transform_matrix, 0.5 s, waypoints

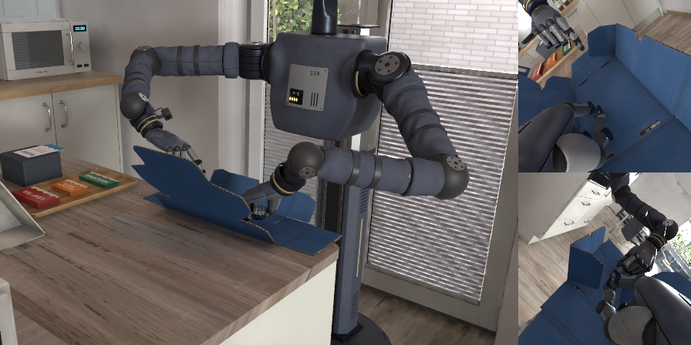R 463 -131 924, 10 24 -97, -19 96 22, 0, tips 33 78 94, 29 110 121, 5 40 64, -10 37 58, -22 38 55. L 473 142 876, 0 -6 -100, -4 100 -6, 0, tips 33 -78 95, 29 -110 121, 5 -40 64, -10 -38 58, -22 -38 54. Base. Camera 1328 833 1379, -73 -60 -32, -64 77 2
right matrix: -0.977 -0.191 0.095 0.463 -0.164 0.957 0.241 -0.131 -0.137 0.220 -0.966 0.924; gripper: 0.000; thumb: 0.033 0.078 0.094; index: 0.029 0.110 0.121; middle: 0.005 0.040 0.064; ring: -0.010 0.037 0.058; little: -0.022 0.038 0.055
left matrix: -0.999 -0.041 0.002 0.473 -0.041 0.997 -0.064 0.142 0.000 -0.064 -0.998 0.876; gripper: 0.000; thumb: 0.033 -0.078 0.095; index: 0.029 -0.110 0.121; middle: 0.005 -0.040 0.064; ring: -0.010 -0.038 0.058; little: -0.022 -0.038 0.054
base: 0.000 0.000 0.000

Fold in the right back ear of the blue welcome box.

right matrix: -0.988 0.085 -0.132 0.481 0.053 0.971 0.232 -0.171 0.148 0.222 -0.964 0.911; index: 0.028 0.109 0.121; little: -0.021 0.038 0.055
left matrix: -0.999 -0.049 -0.004 0.474 -0.049 0.999 -0.004 0.145 0.005 -0.004 -1.000 0.861; index: 0.025 -0.093 0.126
